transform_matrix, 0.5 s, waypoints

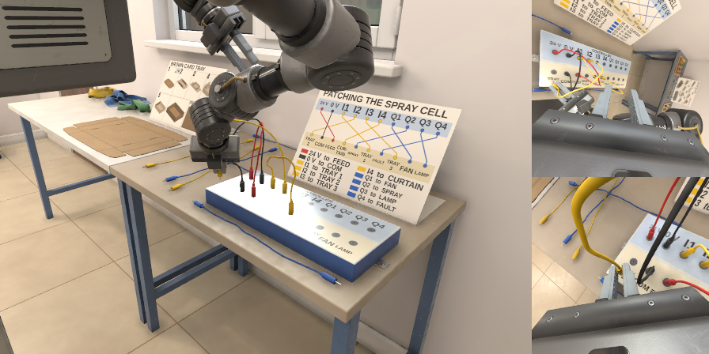R 458 91 850, 45 46 -77, 71 -71 0, 10. L 521 50 1104, 25 -62 -74, -1 -77 64, 30. Base. Camera -83 -600 1208, 66 64 -40, 70 -71 1
right matrix: 0.545 0.706 0.453 0.458 0.539 -0.708 0.455 0.091 0.642 -0.004 -0.767 0.850; gripper: 0.010
left matrix: 0.968 -0.007 0.250 0.521 0.156 -0.766 -0.624 0.050 0.196 0.643 -0.740 1.104; gripper: 0.030
base: 0.000 0.000 0.000

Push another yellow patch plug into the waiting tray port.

right matrix: 0.545 0.707 0.451 0.496 0.538 -0.707 0.459 0.091 0.643 -0.007 -0.765 0.839; gripper: 0.000
left matrix: 0.967 0.000 0.254 0.521 0.163 -0.765 -0.623 0.050 0.194 0.644 -0.740 1.104
